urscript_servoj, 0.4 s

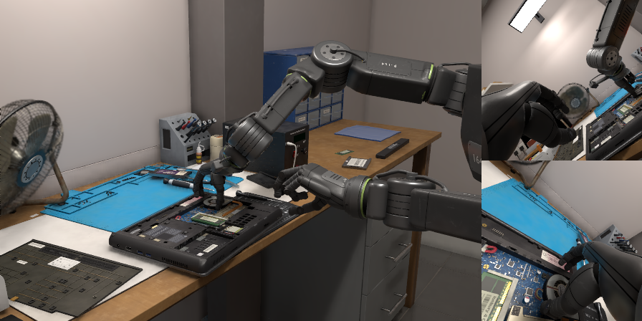R joints 104 24 -128 77 66 -78 117, 646 -250 38, 9 -13 -99, 54 -83 15, 59, tips 14 4 105, 20 76 105, 5 76 105, -8 34 55, -18 33 51. L joints 81 57 -97 123 -23 -28 104, 539 62 146, 59 -49 -64, -49 41 -77, 23, tips 13 -22 105, 20 -57 106, 5 -57 105, -8 -34 55, -18 -33 50. Torso joints 564. Camera 730 846 450, -14 -95 -28, -99 14 0
servoj([1.8182, 0.4228, -2.2387, 1.3504, 1.1445, -1.3586, 2.0408]) # right
rq_move(68) # right
set_thumb([0.014, 0.004, 0.105]) # right
set_index([0.020, 0.076, 0.105]) # right
set_middle([0.005, 0.076, 0.105]) # right
set_ring([-0.008, 0.034, 0.055]) # right
set_little([-0.018, 0.033, 0.051]) # right
servoj([1.4184, 0.9951, -1.6897, 2.1549, -0.4022, -0.4911, 1.8115]) # left
rq_move(183) # left
set_thumb([0.013, -0.022, 0.105]) # left
set_index([0.020, -0.057, 0.106]) # left
set_middle([0.005, -0.057, 0.105]) # left
set_ring([-0.008, -0.034, 0.055]) # left
set_little([-0.018, -0.033, 0.050]) # left
set_torso([0.564])

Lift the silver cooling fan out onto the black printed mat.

servoj([1.8227, 0.4388, -2.2421, 1.3684, 1.1380, -1.3582, 2.0435]) # right
rq_move(53) # right
set_thumb([0.011, 0.000, 0.104]) # right
set_index([0.021, 0.077, 0.105]) # right
set_middle([0.005, 0.077, 0.105]) # right
set_ring([-0.008, 0.035, 0.056]) # right
servoj([1.4192, 0.9951, -1.6900, 2.1554, -0.4012, -0.4915, 1.8108]) # left
rq_move(182) # left
set_middle([0.005, -0.056, 0.105]) # left
set_ring([-0.008, -0.035, 0.055]) # left
